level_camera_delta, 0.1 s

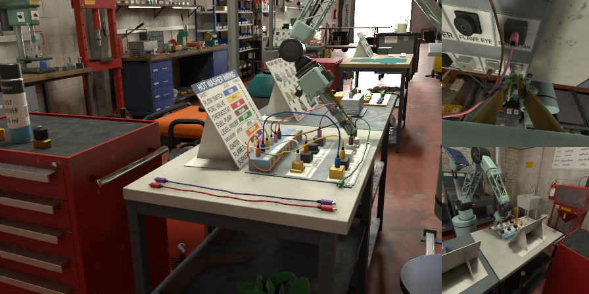R 440 381 1507, 56 79 -26, 41 1 91, 13. Base. Camera 1315, -1 28 96, 100 3 0

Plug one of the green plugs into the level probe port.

R500508500500500500487 B500500500
